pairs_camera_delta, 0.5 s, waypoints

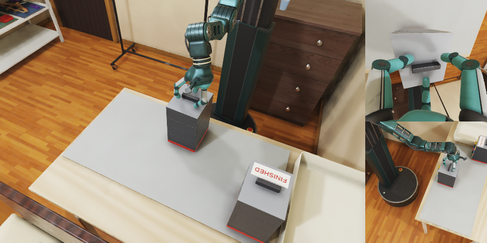R 30 -92 936, -24 54 81, -52 -77 36, 68, tips 0 -39 151, 38 22 152, -38 22 153. Base. Camera 900, 1 -66 -76

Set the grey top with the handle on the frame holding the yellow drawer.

position x=+35 y=-36 z=-29 rotation rx=+0.3 ry=+0.0 rz=+0.0 grip=+4 thumb thumb_x=+0 thumb_y=-7 thumb_z=+1 index index_x=+0 index_y=-1 index_z=+0 middle middle_x=-1 middle_y=+0 middle_z=+0 | base forward=+0 left=+0 turn_left=+0.0
